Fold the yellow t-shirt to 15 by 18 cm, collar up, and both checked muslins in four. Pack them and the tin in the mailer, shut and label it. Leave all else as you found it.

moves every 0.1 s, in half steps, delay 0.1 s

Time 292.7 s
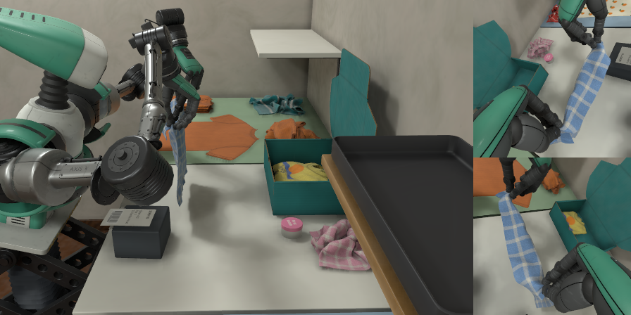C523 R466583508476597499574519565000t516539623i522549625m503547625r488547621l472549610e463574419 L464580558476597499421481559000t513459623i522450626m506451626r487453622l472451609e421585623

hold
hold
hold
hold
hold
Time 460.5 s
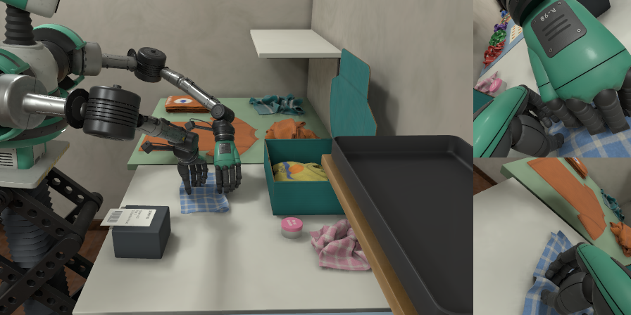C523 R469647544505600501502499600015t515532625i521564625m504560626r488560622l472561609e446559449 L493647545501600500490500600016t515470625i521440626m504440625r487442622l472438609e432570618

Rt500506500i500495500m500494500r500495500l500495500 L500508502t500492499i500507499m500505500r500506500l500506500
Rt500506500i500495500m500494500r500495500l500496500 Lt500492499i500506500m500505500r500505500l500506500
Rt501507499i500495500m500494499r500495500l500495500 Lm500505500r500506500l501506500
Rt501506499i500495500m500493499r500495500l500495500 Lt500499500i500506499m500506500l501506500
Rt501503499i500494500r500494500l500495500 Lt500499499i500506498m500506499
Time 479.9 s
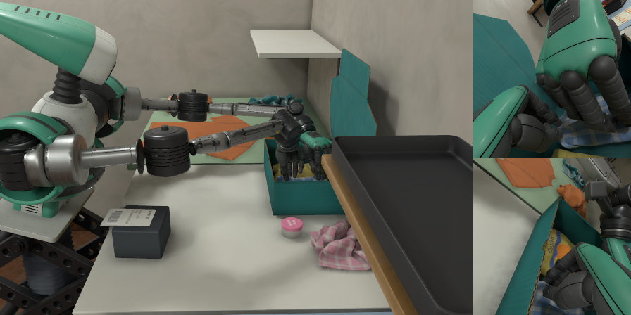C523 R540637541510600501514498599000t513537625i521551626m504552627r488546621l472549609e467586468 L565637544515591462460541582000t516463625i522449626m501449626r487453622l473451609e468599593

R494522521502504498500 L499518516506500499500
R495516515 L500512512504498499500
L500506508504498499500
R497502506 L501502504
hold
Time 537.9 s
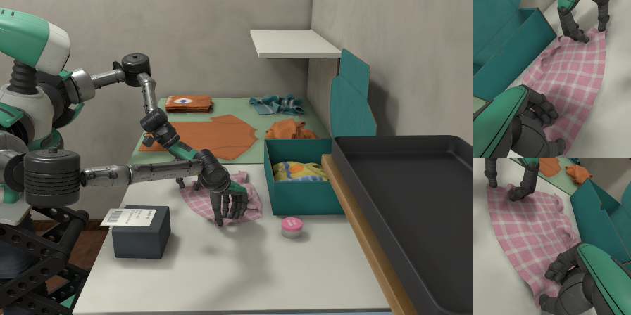C523 R496647501501600501541499591026t514524624i521563626m504567625r488565622l473567609e421583431 L470647549501600500402501518030t514478624i521433625m504433625r488433621l472429610e418577632

R499506504t501505500i500494499m500496500r500495500l500495500 L503508496t501495500i500504500m500504500r500504500l500506500
R499506504t500505500i500493499m500495500r500495500l500495500 L503508496t502494500i500504500m500504500r500504500l500506500
R497506504t500505500i500494500m500495500r500495500l500495500 L503508494t502494500i500504500m500504500r500504500l500506500
R497506504t500505500m500495500r500495500l500495500e504496503 Lt502493500i500504500m500504500r500504500l501506500
R499506504t501506500i500495499m500495500r500495500l500495500e502494502 L503508496t502493500i500504500m500504500r500504500l501507499
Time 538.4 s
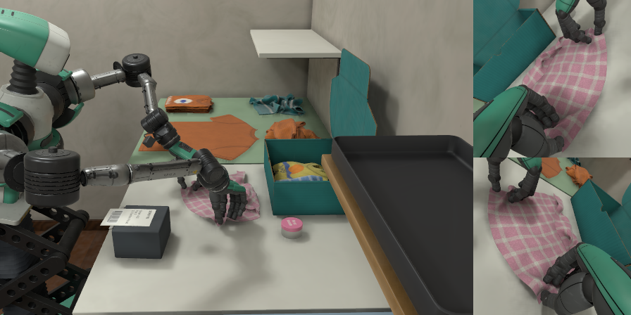C523 R495647502501600501541499591011t514531624i521553626m504559625r488557622l472559609e421583431 L470647548501600500402501518019t513474625i521439625m504440625r488439621l472439610e418577631

R499506506t501506500i500494498m500495500r500495500l500495500 L503508496t502493500i500504500m500505500r500504500l500507499
Rt501506500m500495500r500495500l500495500 L503508496t502492499i500504500m500505500r500504500l500506500
Rt501506500m500495500r500495500l500495500 Lt502492499i500504500m500505500r500504500l500505500
Rt501502499m500495500 Lt502492499i500504500m500505500r500504500l500504500
Rm500495500 Li500504500m500505500r500504500
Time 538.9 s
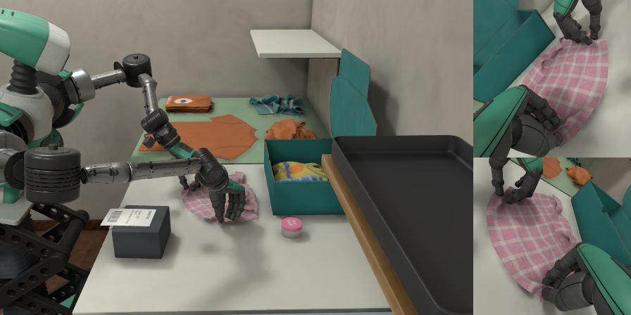C523 R495647503501600501541499591000t514536625i522549625m504552625r488549622l472551609e421582431 L471647547501600500402501518005t514466624i521445625m504447625r488445621l472448609e419578630

Rt501511497i499497499m500498499 Lt501494500i500505500m500505500r500505500
Rt503526491i498490496m501496497 Lt501493500i500505500m500505500r500505500
Rt505539482i498483492m501493495 Lt501497500m500501500r500504500
Rt506541478i498479489m501491494 Lt502480493i499510496m501506497
Rm501490494 Lt505466484i498518492m501511494
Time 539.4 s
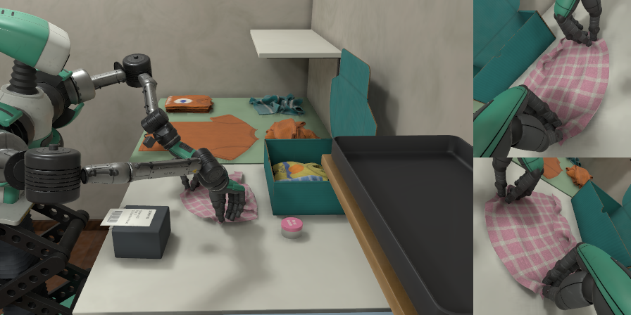C523 R495647503501600501541499591000t514539625i520551626m504551625r488547622l472549609e421582431 L471646547501600500402501518000t514465626i521449626m504450626r488452622l472451609e419577630

Ri498477489 Lt506457477i498523489m501514493
hold
Rm501489494
R498504500t506539478m501488494 L500508500t506457477
R498496500 L500500500
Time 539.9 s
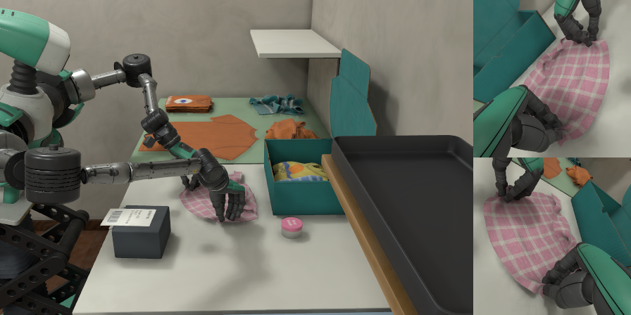C523 R495647503501600501541499591000t515540624i522551626m504551625r488547622l472549609e421582431 L471646547501600500402501518000t514464625i521451625m504450626r488453622l472451609e419578630

R500486498 L500490500
R500472498498500502500 L500476500
R498464500498502502500 L500464500500502500500
R498458502500504500500 L502460500500504502500e493478503
R498460500500506500500 L506460501500506502500e494478501
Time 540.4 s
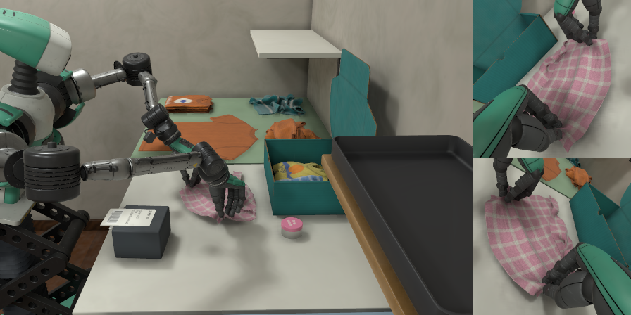C523 R495643503500600500542500591000t515540624i522551626m505551625r488547622l472549609e421580431 L471642547501600500402501518000t514463625i521451625m505450627r488453621l472451609e418576631

R498464500500506500500 L509464504
R496472499500506500500 L511470504500504500500
R496478499500506500500 L509478504
R498484500 L508484502500504500500
R498490500 L504490501
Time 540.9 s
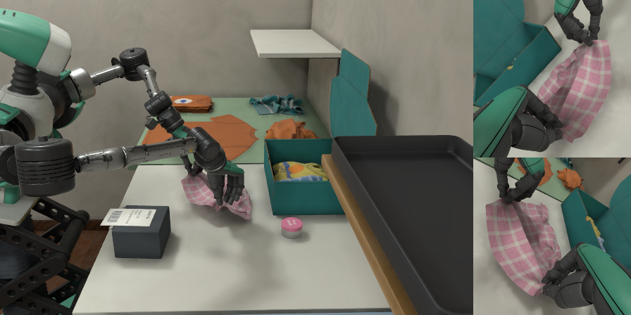C523 R494634503500600500547500588000t515540624i522551626m505551625r488547622l472549609e419577430 L473634548500600500402500522000t514463625i521451625m505450627r488453621l472451609e417572632

hold
hold
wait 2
R500490500500502500500e500490502 L500490502
R498476500500504500500e498482502 L502478502500504498500
R495462503500504500500 L503462505500506498500
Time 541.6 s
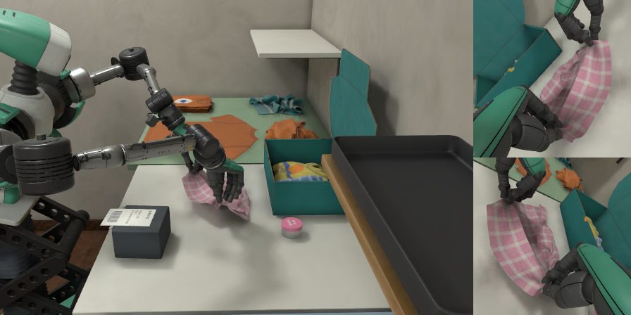C523 R494632502500600500547500588000t515540624i522551626m505551625r488547622l472549609e419576430 L474632548500600500403500523000t514463625i521451625m505450627r488453621l472451609e416572632

R491454504500506500500 L503456507500506500500
R491450504500506500500 L504450509500508500500
R491450504500506500500 L504450511500508500500
R489452506500508500500 L502452513500508500500e486482510
R486450508500510500500 L500452512500510500500
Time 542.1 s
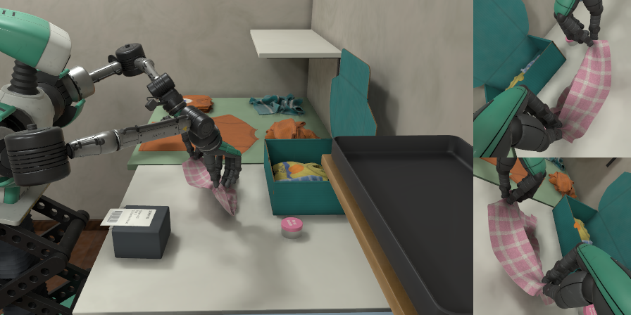C523 R493621503500600500552500586000t515540624i522551626m505551625r488547622l472549609e417571429 L475621550500600500404500529000t514463625i521451625m505450627r488453622l472451609e414569634

R484450509500510500500 L497452514500510500500
R481458513498510502500 L497456516500510502500
R481456515498510500500 L499456518500512500500
R477456514500510500500 L498456520500512500500
R475456514500510500500i496476488 L494456521500510500500
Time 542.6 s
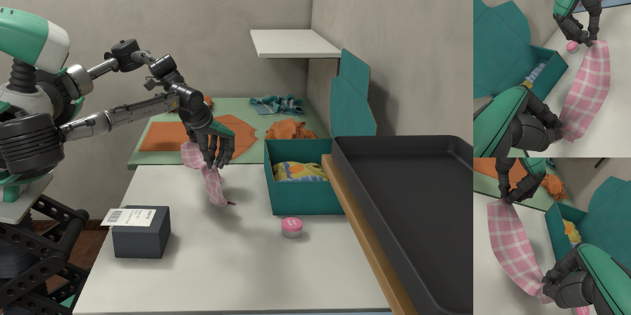C523 R489609506500600500559500581000t515540624i522551626m505551625r488547622l472549609e414565429 L475609554500600500408500538000t514463625i521451625m505449627r488453622l472451609e409566637

R475456515500510500500 L494456519500510500500
R475458515500510500500e487472504 L494458519502510500500
R475460515500510500500 L494458519500510500500e484490509
R475460515500510500500 L494458519500510498500
R475456515500510498500 L493456517501510496500
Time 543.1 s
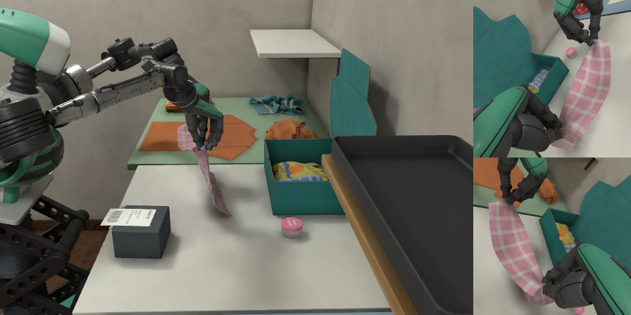C523 R483599510501600500566500575000t515540624i522551626m505551625r488547622l472549609e411559429 L473599558500600500411500546000t514463625i521451625m505449627r488453622l472451609e406565641

R473456513501508496500 L489458516501508496500
R473458513501508494500 L489458516501508496500
R473460513499508494500 L487458516501508494500
R471460513499508494500 L485460515501508494500
R473462513501506494500e483478503 L485462515501506494500
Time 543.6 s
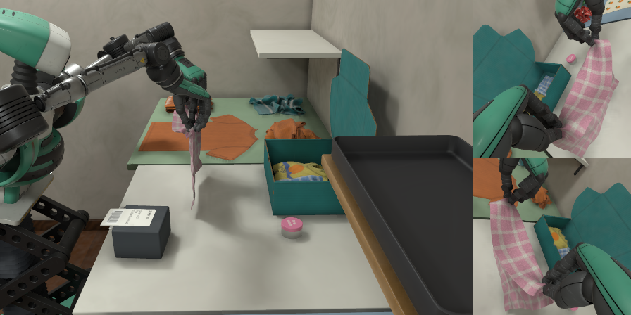C523 R476587514504600500572497569000t515540624i522551626m505550625r488547622l472549609e408554429 L471587563504600500416503554000t514462625i521451625m505450627r488453622l472451609e402563643

R475466512501506496500 L486466511501506494500e484492507
R482474509501504496500 L488474508
R486482508501504496500e500498500 L491482506500504498500
R493492503 L495492503
L500496502
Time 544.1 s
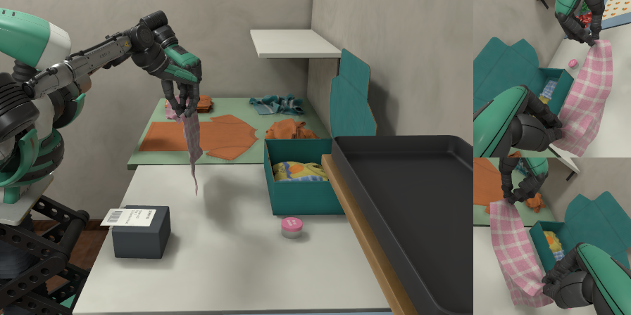C523 R470579517509600501575493566000t515540624i522551626m505550625r488547622l472549609e405550429 L468579566508600501418507557000t514462625i521451625m505450627r488453622l472451609e398562645

hold
hold
hold
hold
hold
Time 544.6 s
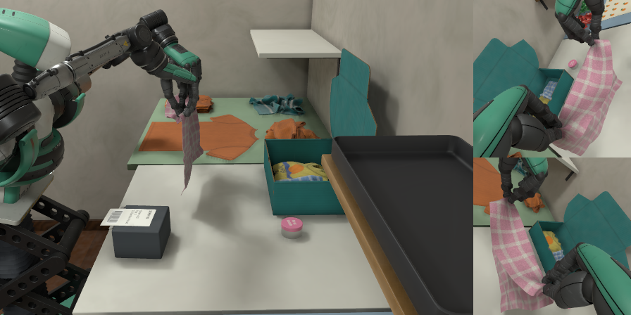C523 R470578517509600501575493565000t515540624i522551626m505550625r488547622l472549609e405551429 L468578566508600501419506558000t514462625i521451625m505450627r488453622l472451609e398562645

hold
hold
hold
hold
hold
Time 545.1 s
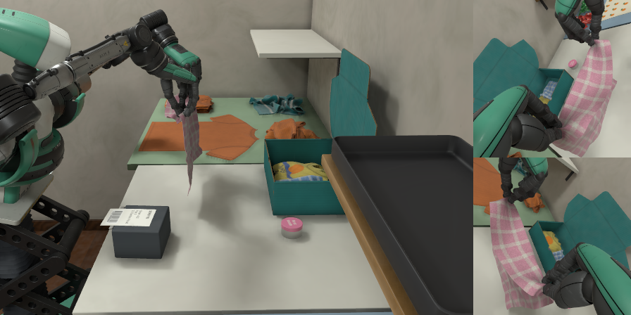C523 R470579517509600501575493565000t515540624i522551626m505550625r488547622l472549609e405551429 L468578566508600501419506558000t514462625i521451625m505450627r488453622l472451609e398562645

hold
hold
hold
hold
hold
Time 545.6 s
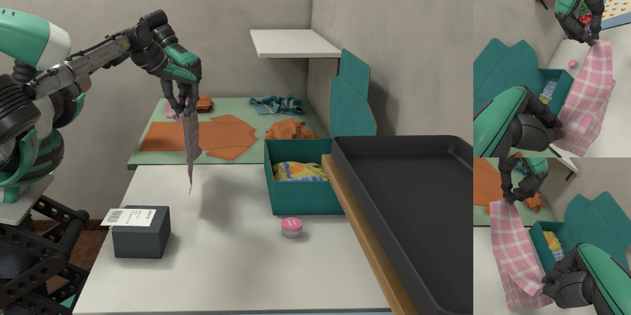C523 R470579517509600501575493565000t515540624i522551626m505550625r488547622l472549609e405551429 L468578566508600501419506558000t514462625i521451625m505450627r488453622l472451609e398562645

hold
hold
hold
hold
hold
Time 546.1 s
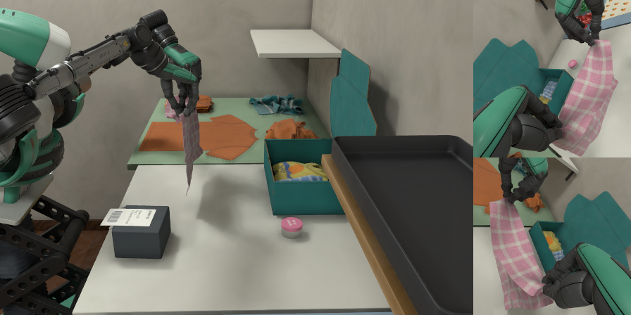C523 R470579517509600501575493565000t515540624i522551626m505550625r488547622l472549609e405551429 L468578566508600501419506558000t514462625i521451625m505450627r488453622l472451609e398562645

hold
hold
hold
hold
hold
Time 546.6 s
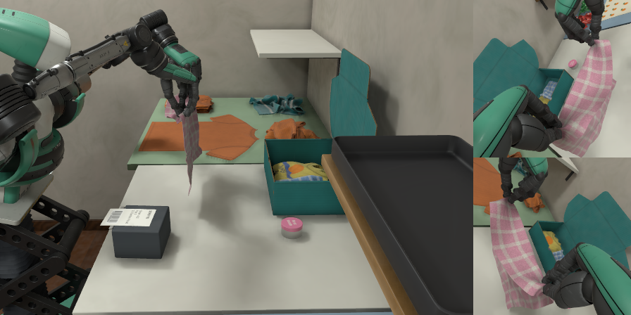C523 R470579517509600501575493565000t515540624i522551626m505550625r488547622l472549609e405551429 L468578566508600501419506558000t514462625i521451625m505450627r488453622l472451609e398562645

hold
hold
R492502498 L490502498
R482504497 L482506497
R474508495e494514487 L474508495
R469512494e497522483 L471512494
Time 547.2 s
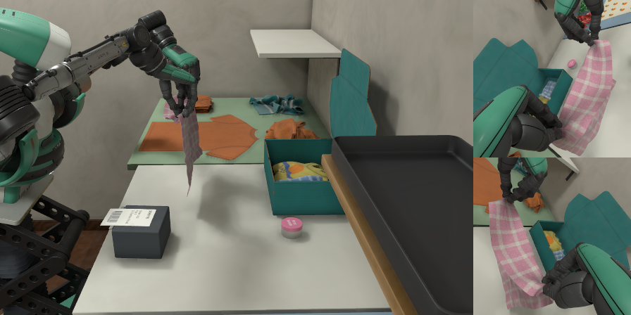C523 R469579516509600501576493565000t515540624i522551626m505550625r488547622l472549609e405551428 L466579566508600501419506558000t514462625i521451625m505450627r488453622l472451609e398562646

R471520494e495522483 L471518494
R476522495 L476524495
R486530497 L486530497
R496534499 L496532497
R504536499 L504534499
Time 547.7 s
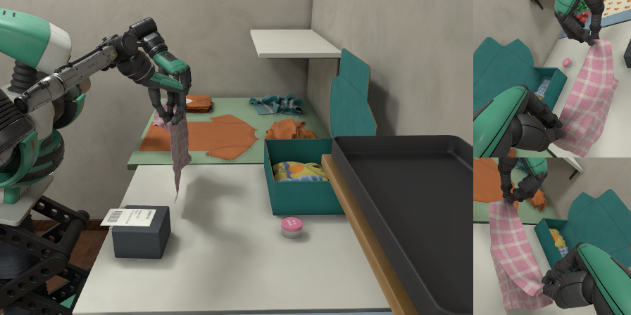C523 R462584515509600501575492565000t515540624i522551626m505550625r488547622l472549609e403556424 L460584565509600501419507558000t514462625i521451625m505450627r488453622l472451609e395564648

R508534500 L508536502
R510532500 L510534502
R512532500 L512532500e499506504
R518530501 L518528499498500500500
R524526503 L524526501
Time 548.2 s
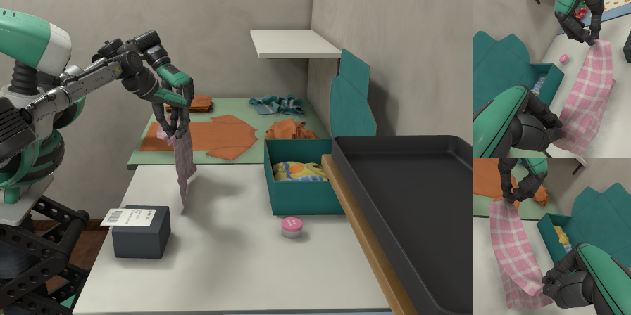C523 R464593515509600501575493565000t515540624i522551626m505550625r488547622l472549609e404559423 L462593565508600501419506558000t514462625i521451625m505450627r488453622l472451609e395567649

R528522501 L526524501
R530520502 L530520502
R530518502 L530518502
R530518502 L530518502
R530518502e512500511 L530518502
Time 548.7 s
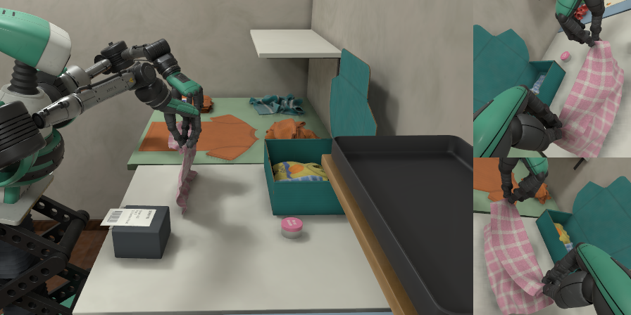C523 R472600516509600501575493565000t515540624i522551626m505550625r488547622l472549609e408560425 L469600565508600500419507558000t514462625i521451625m505450627r488453622l472451609e398569648

R531518500e512498512 L530518502
R528518501 L528520501
R528520501500500500500 L528520501
R528522501 L526520501500500500500
R528522501500500502500 L528522501e514500490
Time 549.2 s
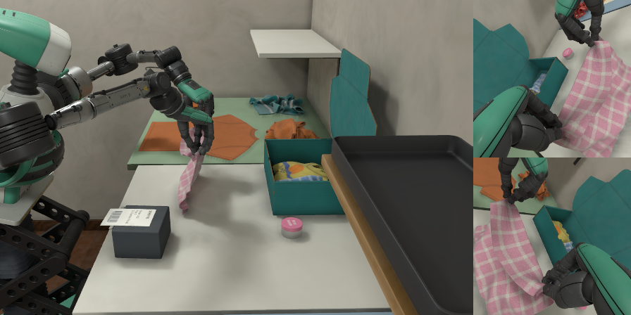C523 R480605516509600500575493565000t515540624i522551626m505550625r488547622l472549609e412561428 L477605565508600500419507558000t514462625i521451625m505450627r488453622l472451609e402571646

R526522501 L528522501500500502500
R526522501 L528520501
R528522501 L526522501500500502500
R528522501500500502500 L527522499
R528522501 L528522501
